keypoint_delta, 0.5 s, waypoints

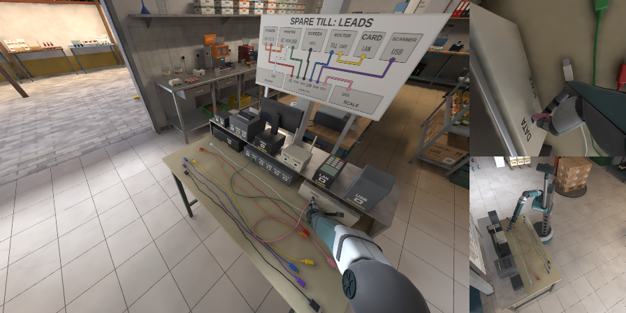R 401 723 448, 26 13 96, 8 98 -16, 0, tips 16 35 124, 16 54 126, 6 39 69. Base. Head 89 42. Camera 766, 0 67 74, 100 0 0

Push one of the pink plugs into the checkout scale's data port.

R498494504500500500500500500t503528488i506472486m500500500 B500500500
